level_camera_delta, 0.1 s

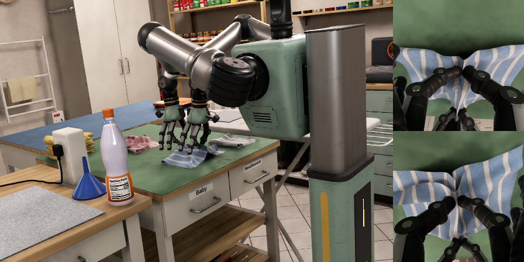R -33 425 1530, -10 99 8, -67 -1 -74, 1, tips 0 -13 144, 23 78 145, 0 6 147, -23 77 145. L -111 427 1599, 9 99 -9, 69 1 73, 0, tips 0 14 144, 23 -77 145, 0 -3 144, -23 -77 145. Base. Camera 1347, -2 24 97, 99 10 0

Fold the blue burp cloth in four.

R500473498501500500499t500511496i500500500m500482490r500501500 L499471501501499500500t500492497i500499500m500511495r500500500 B500500500
